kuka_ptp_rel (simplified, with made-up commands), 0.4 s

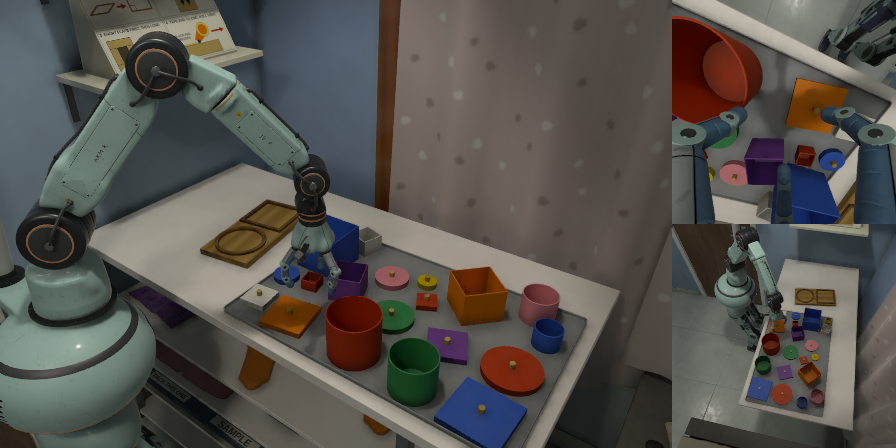R joints 40 30 106 4 41 -127, 364 -316 147, -1 0 -100, 12 99 0, 92, tips 0 -54 146, 47 27 147, -47 27 146. Torso joints 314. Base. Camera -371 -966 862, 67 54 -51, 62 -79 -2

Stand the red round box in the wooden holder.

PTP_REL {A1 8.54, A2 6.16, A3 -11.73, A4 0.51, A5 5.68, A6 1.40}
GRIP(92.9)
